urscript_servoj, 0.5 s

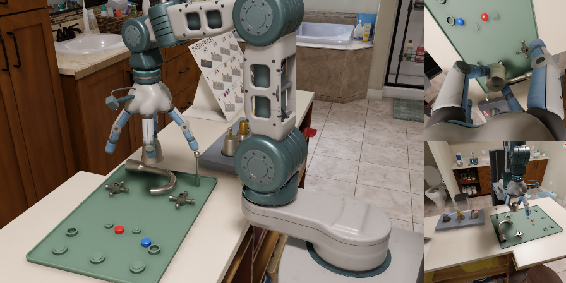R joints 7 6 -3 113 -1 70 55, 521 -85 158, 0 0 -100, 39 -92 0, 37, tips 0 -28 156, 97 0 156, 0 28 156, -98 0 155. Torso joints 586. Base. Camera 83 696 589, 31 -85 -43, -94 -34 -1
servoj([0.1147, 0.1130, -0.0597, 1.9713, -0.0107, 1.2270, 0.9556])
rq_move(196)
set_thumb([0.000, -0.028, 0.156])
set_index([0.097, 0.000, 0.156])
set_middle([0.000, 0.028, 0.156])
set_ring([-0.098, 0.000, 0.155])
set_torso([0.586])
set_base([0.000, 0.000, 0.0000])

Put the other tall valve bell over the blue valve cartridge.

servoj([0.3527, 0.1680, -0.0270, 1.9248, -0.0020, 1.2464, 0.6562])
rq_move(220)
set_thumb([0.000, -0.018, 0.152])
set_index([0.098, 0.000, 0.156])
set_middle([0.000, 0.011, 0.149])
set_ring([-0.097, 0.000, 0.156])
set_base([0.000, 0.000, -0.0001])
